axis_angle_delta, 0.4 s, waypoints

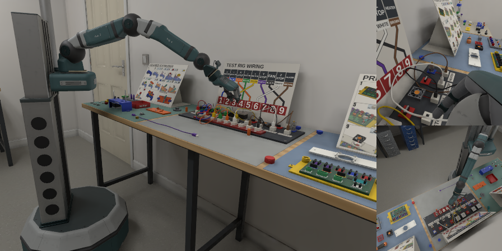R 763 -388 121, 49 24 -84, 36 -93 -5, 8, tips 15 31 124, 16 63 125, 6 43 75. Base. Camera 167 -1319 297, 35 90 -27, 93 -36 3

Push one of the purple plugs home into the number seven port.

position: -3.8 2.1 0.2; rotation: -0.50 0.50 0.71 12.7; gripper: 0.9; thumb: 0.0 -0.1 0.0; index: -0.1 0.1 0.0; middle: 0.0 0.0 0.0
